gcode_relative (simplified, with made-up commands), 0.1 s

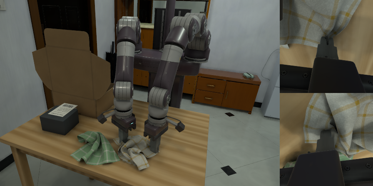R 542 -11 19, -1 0 -100, 44 90 0, 0. L 530 118 13, 0 0 -100, -95 30 0, 2. Base. Camera 1106 253 510, -86 -31 -41, -35 93 4

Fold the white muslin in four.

T1 G91 G1 X-1.8 Y-4.1 Z1.1 A0.0 B0.0 C-2.1 S15.0
T2 G91 G1 X0.0 Y0.0 Z0.0 A0.0 B0.0 C0.0 S0.6
